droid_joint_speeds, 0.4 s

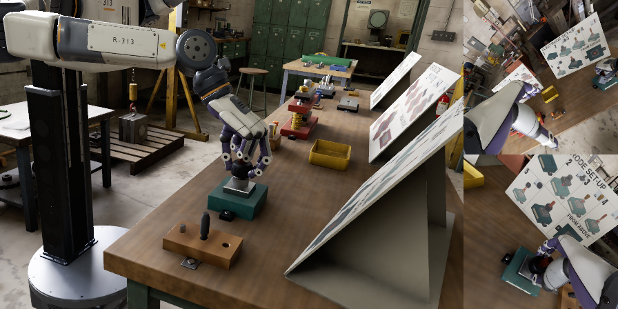R joints 76 56 -80 88 62 -57 37, 658 -333 930, 0 1 -100, 100 1 0, 32, tips 15 23 124, 25 70 126, 6 70 125, -10 42 56, -22 42 51. L joints 123 9 -82 84 85 -97 75, 518 -58 1268, 0 0 -100, -100 0 0, 96, tips 15 12 123, 21 -106 124, 4 -106 125, -13 -107 122, -28 -104 102. Torso joints 684. Camera 832 -930 1192, -29 89 -36, 93 35 10

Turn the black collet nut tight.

[0.00, -0.45, 0.06, -0.15, -0.57, -1.22, 1.78, 0.82, 0.003, -0.002, 0.000, 0.000, 0.000, 0.000, 0.000, 0.000, 0.000, 0.000, 0.000, 0.000, 0.000, 0.000, 0.000, 0.00, 0.00, 0.00, 0.00, 0.00, 0.00, 0.00, 0.00, 0.000, 0.000, 0.000, 0.000, 0.000, 0.000, 0.000, 0.000, 0.000, 0.000, 0.000, 0.000, 0.000, 0.000, 0.000, 0.000]
